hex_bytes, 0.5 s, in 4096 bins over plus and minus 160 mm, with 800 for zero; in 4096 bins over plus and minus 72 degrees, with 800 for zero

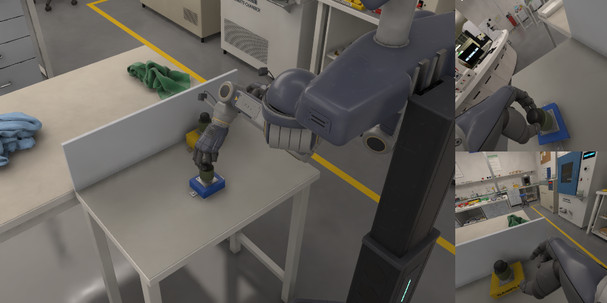R 42 946 1378, -72 70 -5, -6 0 100, 29, tips 15 16 124, 15 77 125, 7 44 74, -10 40 66, -22 39 59. L -68 1010 1147, 0 100 1, 63 -1 77, 25, tips 15 -27 124, 24 -68 125, 7 -67 125, -10 -41 59, -21 -39 54. Base. Camera 1119, 0 64 76, 100 0 0

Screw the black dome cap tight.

800800800800800800B268008008008008008008008008008008008008008008008037F28038057FCE3DE358008008008008008008008008008017F47E37FA7EC7F2800800800
